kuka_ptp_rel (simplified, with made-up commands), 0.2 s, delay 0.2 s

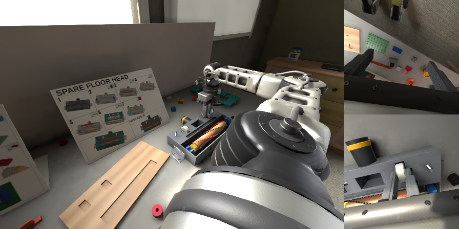R joints 101 109 -103 85 -94 87 -7, 225 -649 74, 0 -2 -100, -30 -95 2, 16. L joints 133 56 -81 126 139 -109 81, 237 194 345, 0 0 -100, 0 100 0, 110. Torso joints 324. Base. Head -59 35. Camera 85 -76 455, 42 -71 -57, -86 -51 0

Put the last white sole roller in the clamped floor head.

R: PTP_REL {A1 -0.20, A2 -0.09, A3 -0.57, A4 -0.13, A5 0.16, A6 -0.74, A7 0.00}
R: GRIP(13.0)
